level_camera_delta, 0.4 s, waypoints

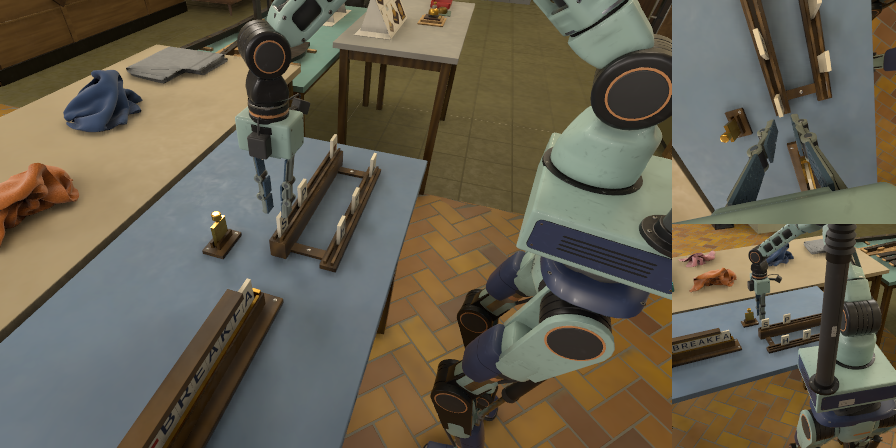R -101 472 589, -1 100 -1, 95 1 -32, 26. Base. Camera 612, 2 66 75, 100 -2 0

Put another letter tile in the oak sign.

R504500520501499499500 B500500500
